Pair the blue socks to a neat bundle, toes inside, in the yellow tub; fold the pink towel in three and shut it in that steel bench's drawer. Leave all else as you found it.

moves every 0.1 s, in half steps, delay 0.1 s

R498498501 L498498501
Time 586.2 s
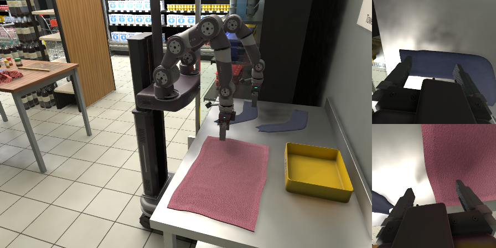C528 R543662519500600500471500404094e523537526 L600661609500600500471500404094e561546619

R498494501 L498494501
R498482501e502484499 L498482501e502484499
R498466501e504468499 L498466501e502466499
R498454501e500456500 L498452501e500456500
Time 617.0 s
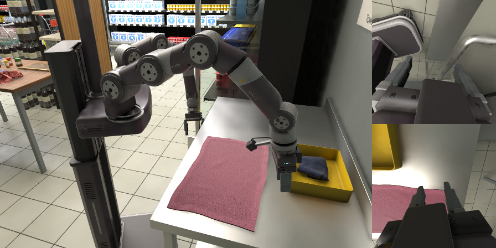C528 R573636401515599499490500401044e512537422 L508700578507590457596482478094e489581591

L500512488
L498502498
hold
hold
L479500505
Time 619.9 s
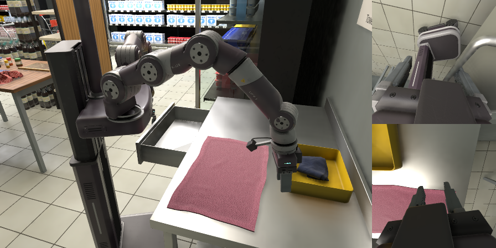C528 R573636401515599499490500401044e512538422 L429700602489592462596499471094e435578618

L509476508
L514442504
L514414500
L522400500500504500500
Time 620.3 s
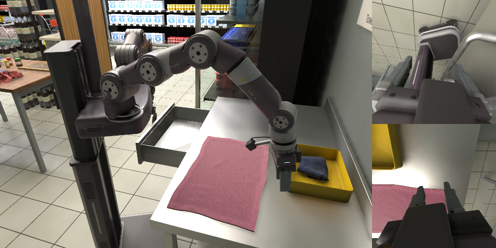C528 R572636401515599499490500401044e512538422 L431691603489592463596500470094e438566618

L535402499502508500494
L557416501504516499500
L577430502505524497496
L589440498505528495500
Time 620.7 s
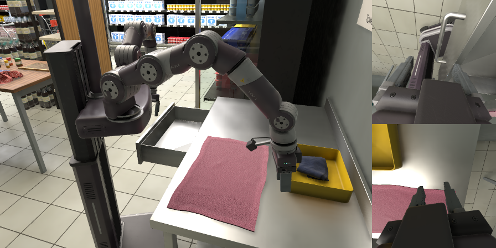C528 R572636401515599499490500401044e512538422 L442672603486593467592501462083e450547611

L593448489507528495497
L593452478507528493500
L592456468507526493496
L593460464505526493500
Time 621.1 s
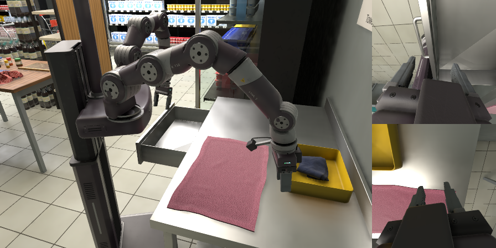C528 R573636401515599499490500401044e512538422 L462661600482596477582501443076e467536599

L595464463506526491496
L596470459506526491500
L596474457506528491496
L595478452506530491500
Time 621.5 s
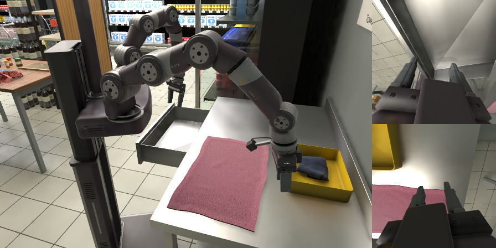C528 R573636401515599499490500401044e512538422 L483653592483598485569501427068e479530584

L592484444504530490497
L586490433504530490500
L575494423504530490497
L566494415502528490500
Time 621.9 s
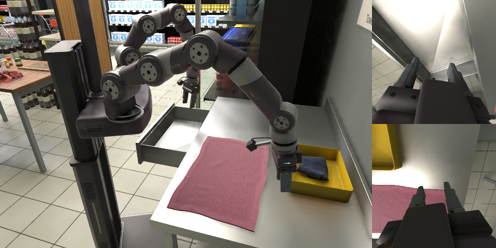C528 R573636401515599499490500401044e512537422 L503651579486599493550501413063e488529569

L559494408501526492497
L552494405501526492500
L546496402499528494496
L537496397499528494500
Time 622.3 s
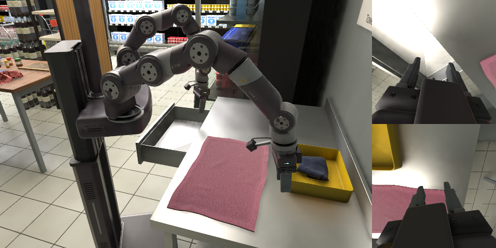C528 R573636401515599499490500401044e512537422 L517649556491600498529501404056e493529553

R497498504 L527498393499530494497
R499502516500502500500 L517500391499532494500
R501508535500504500500 L509502392497532493500
R504516563500506500500 L503506395497532493500
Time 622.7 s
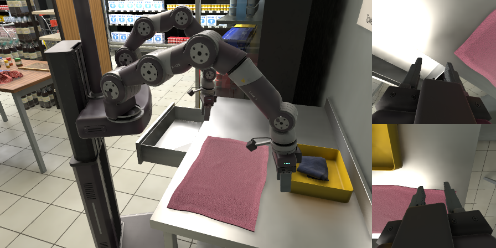C528 R573637404515599499488500401044e512537424 L521650532495600501506501400053e493529536

R508524588500510500500 L497510402497530493496
R510528601500510500500 L496512412497526495500
R510530605500510500500 L494512422498522498500
R510532605500512500500 L493512430498518498500
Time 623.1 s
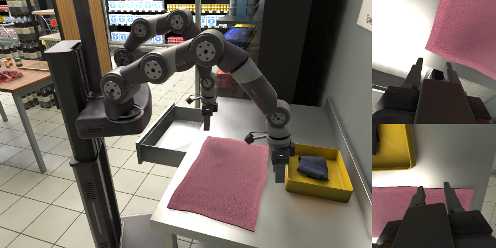C528 R575643422515599497482500402044e516539436 L521652515498600501487501401049e492532522

R508532605502512500500 L490514436498518498500
R508530603502510500500 L489514442498516498500
R510530603500510500500 L488512445496514497496
R510530605500510500500 L486512447496514499500
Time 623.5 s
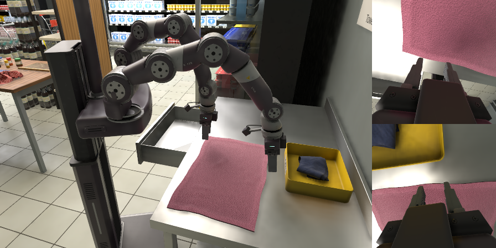C528 R577650445514599496473500404044e520545450 L520655501500600501475501403047e490536513

R508530603502510500500 L486514451498514500500
R507524582502510498500 L488510462500510500500
R505516558500506498500 L490506474500506500500
R501506531 L492502487
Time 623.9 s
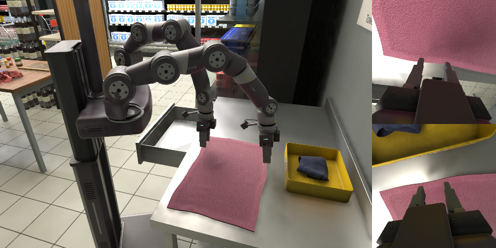C528 R579657465513599495466500406044e521552461 L517658491500600501466500406045e489539507

hold
R498498502502500500500 L498498500
hold
hold
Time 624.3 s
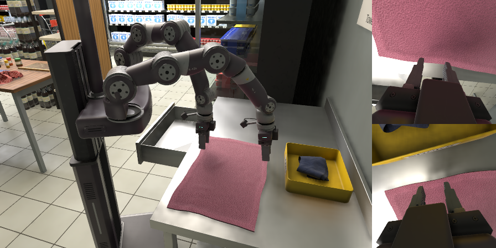C528 R579658467513599495466500406044e521553462 L517658490500600500466500406045e489539507

hold
hold
L500498502
hold
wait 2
